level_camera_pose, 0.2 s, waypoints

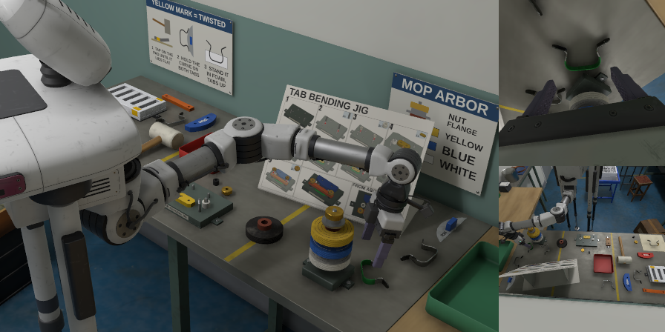R 301 941 1207, -19 98 -2, 9 0 -100, 92. Base. Camera 1816, 1 52 86, 100 -2 0
R575735552481598498509500400092 B500500500

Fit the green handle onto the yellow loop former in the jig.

R576743551477597501498500400092
